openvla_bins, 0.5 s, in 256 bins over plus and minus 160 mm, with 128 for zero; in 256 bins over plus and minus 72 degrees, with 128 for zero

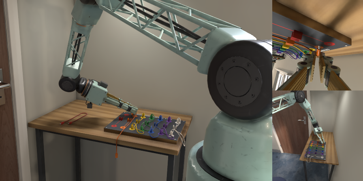R -19 94 1320, 86 42 28, -19 -26 95, 9. Base. Camera 1284, 3 -97 -25

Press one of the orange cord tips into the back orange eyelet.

121 117 110 127 143 133 0 128 128 128
